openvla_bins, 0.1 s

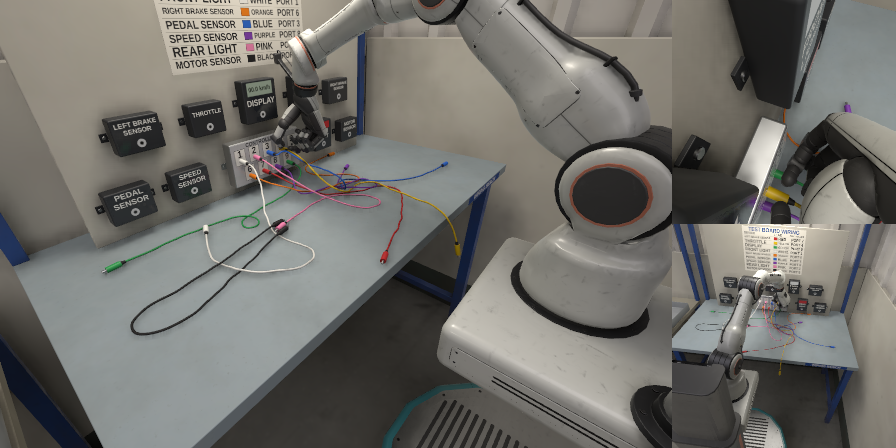R -157 -223 998, -59 75 30, 57 12 81, 9, tips 24 45 155, 25 88 157, 9 62 97, -14 60 83, -32 59 76. Base. Camera 422, -2 -86 -52

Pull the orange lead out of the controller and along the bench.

128 128 128 128 128 128 17 128 128 128 128 128 128 128 128 129 128 127 133 128 128 128 128 128 128
